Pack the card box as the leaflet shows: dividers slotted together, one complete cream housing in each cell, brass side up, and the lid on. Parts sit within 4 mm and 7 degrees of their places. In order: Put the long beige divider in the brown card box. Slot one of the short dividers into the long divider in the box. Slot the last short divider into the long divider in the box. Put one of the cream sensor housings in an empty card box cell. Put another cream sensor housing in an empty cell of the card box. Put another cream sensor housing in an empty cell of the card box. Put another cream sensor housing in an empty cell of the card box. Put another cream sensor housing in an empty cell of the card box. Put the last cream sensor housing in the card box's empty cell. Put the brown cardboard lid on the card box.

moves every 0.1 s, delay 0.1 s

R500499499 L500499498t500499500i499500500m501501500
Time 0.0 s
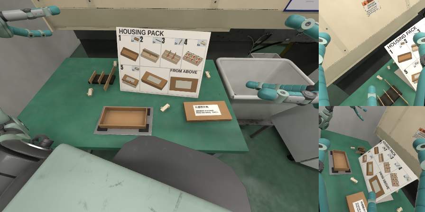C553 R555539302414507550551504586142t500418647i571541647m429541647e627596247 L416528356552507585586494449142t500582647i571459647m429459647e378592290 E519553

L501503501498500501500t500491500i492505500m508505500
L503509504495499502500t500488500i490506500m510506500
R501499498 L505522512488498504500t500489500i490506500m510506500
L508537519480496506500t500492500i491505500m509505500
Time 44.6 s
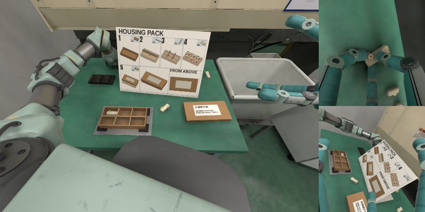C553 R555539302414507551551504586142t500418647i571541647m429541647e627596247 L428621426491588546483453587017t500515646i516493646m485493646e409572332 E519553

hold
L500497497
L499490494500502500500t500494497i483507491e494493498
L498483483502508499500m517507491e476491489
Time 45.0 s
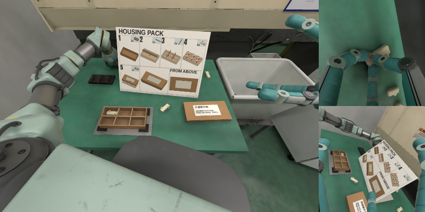C553 R555539302414507551551504586142t500418647i571541647m429541647e627596247 L428621426491588546483453587011t500509643i515494646m486494646e409572332 E519553

L496478466504516499500e455490474
L494478448506523499500
L493481435506529499500m516505492
L494483429506532500500
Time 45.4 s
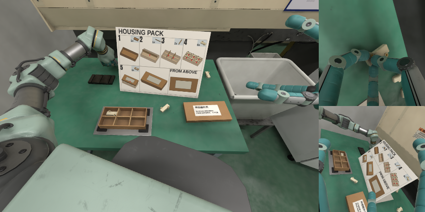C553 R555539301414507550551504586142t500418647i571541647m429541647e627596246 L427616417498586550496450586009t500507642i515496646m486496645e396569324 E519553

L495484426505533501500i482505491
L496483426504533502500
L498482426502533502500m517504492
L503483427501534502500
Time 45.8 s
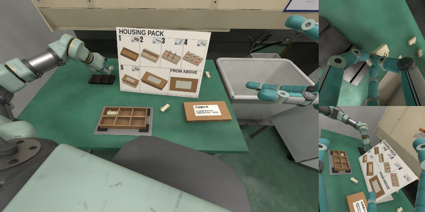C553 R555539302414507550551504586142t500418647i571541647m429541647e627596246 L425611394516583553527444579009t500507642i515496646m486496646e376562304 E519553

L508485429501534501500
L516489431500534501500m517504491
L524494434500534501500
L533498437499534502500
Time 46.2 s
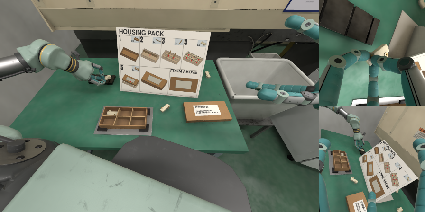C553 R555539302414507550551504586142t500418647i571541647m429541647e627596247 L428607370533583545556444562009t500507642i515496646m486496646e366548288 E519553

L540501441499534503500t500498499m517503491
L545500443498533505500i481504490
L548499444497533508500
L547498446496531511500
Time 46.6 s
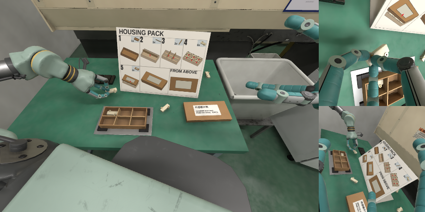C553 R555539302414507550551504586142t500418647i571541647m429541647e627596247 L440607349544585529577447536009t500507642i515495646m486496646e365544284 E519553

L542498451496528513500i482504491
L533502461496522513500
L521507474497514510500m518503491
L512508485498507506500i481504490
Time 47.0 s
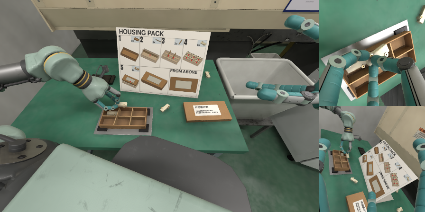C553 R555539302414507551551504586142t500418647i571541647m429541647e627596247 L454607332539592511591460510009t500507642i515495646m486496646e369554294 E519553

L504506493499503502500
hold
Lm518502491
L500499499
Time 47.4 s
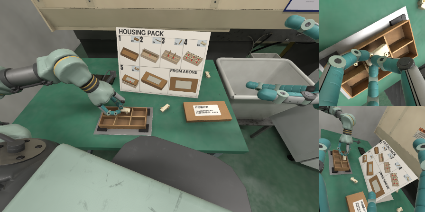C553 R555539302414507551551504586142t500418647i571541647m429541647e627596247 L457610329535594507594465505009t500507642i515495646m486496646e371558298 E519553

hold
Lt500499500
hold
L501498499500500502500
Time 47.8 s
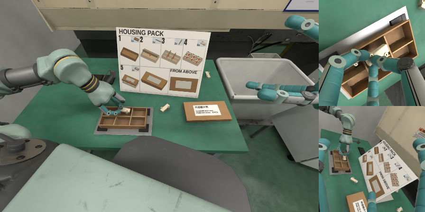C553 R555539302414507551551504586142t500418647i571541647m429541647e627596247 L457610329535593506593465505008t500506642i515495646m486495646e371558298 E519553

L502497499500498506500
L503499499500498512500
L505501499500498516500i481503491
L507504499499498519500
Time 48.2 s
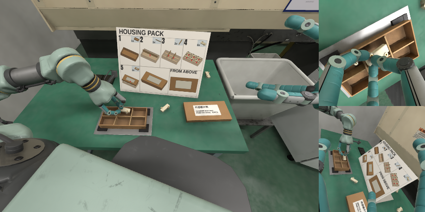C553 R555539302414507551551504586142t500418647i571541647m429541647e627596247 L457610329529595507595470506008t500506642i515495646m486495646e374561302 E519553

L509505499500498521500
L509506499500499522500i481503490m519503490
L509505498500500522500
L508504498500500518500i490502496m510502496
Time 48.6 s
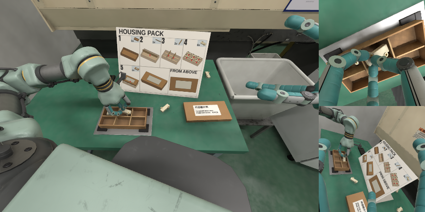C553 R555539302414507551551504586142t500418647i571541647m429541647e627596246 L459612329507600506599492508008t500506642i515495646m486495646e387567317 E519553

L506503498500500513500t500501500i499500500m500500501
L503502499501500508500t500502500i501499500m499499500e516494515
Lt500503500i502499499m498498499
L499500499t500504500i503498499m497498499
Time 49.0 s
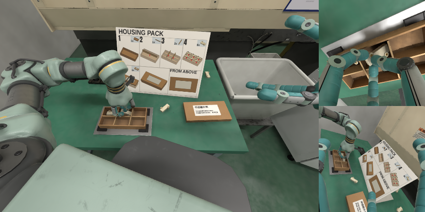C553 R555539302414507551551504586142t500418647i571541647m429541647e627596246 L461613328490599506599510508011t500507642i516494647m485495647e397566326 E519553

Lt500507502i503497500m496497500
Lt500509503i502496501m497496501
L500499499t500509504i500497501m499497501
hold
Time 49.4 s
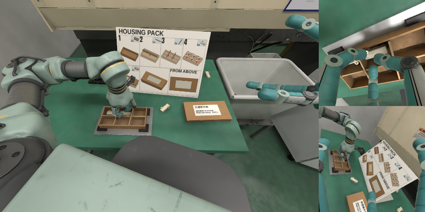C553 R555539302414507551551504586142t500418647i571541647m429541647e627596247 L461614328488599507599511508021t500514644i519492646m481492646e398565327 E519553

Lt500504501m500499500
Lm500499500
L500500499t500502500
hold
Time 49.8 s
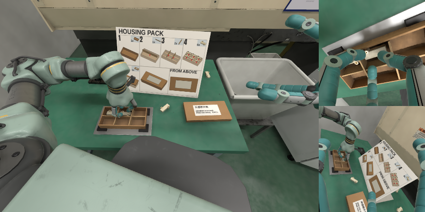C553 R555539302414507551551504586142t500418647i571541647m429541647e627596247 L461614328488599507599511508026t500520646i519490647m481490647e398565327 E519553

hold
hold
L502487500500498499500e501488503
L508476500502496497500t500502501i502498500m498498500e504483506
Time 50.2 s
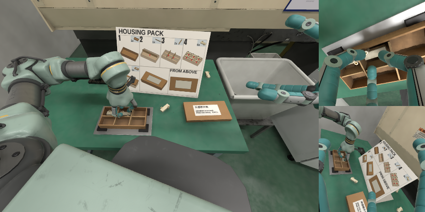C553 R555539302414507551551504586142t500418647i571541647m429541647e627596247 L461614328488599507599511508027t500521646i519490647m482490647e398565327 E519553

L522472503506488492500m498499500e513487511
L538477505509481487500t500502500
L553487508511473481500e532510518
L563493510512468477500e539517519
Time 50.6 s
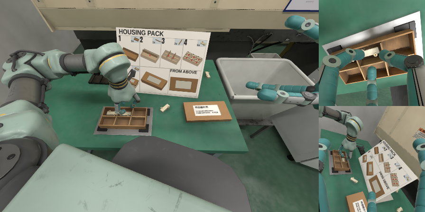C553 R555539302414507551551504586142t500418647i571541647m429541647e627596247 L467607330495599511598503519031t500523647i520488647m480488647e402561330 E519553

L568500510511465473500e541519517
L568505509510465472500e541521515
L562511508508468472500e536519510
L553516507505474475500e528518506
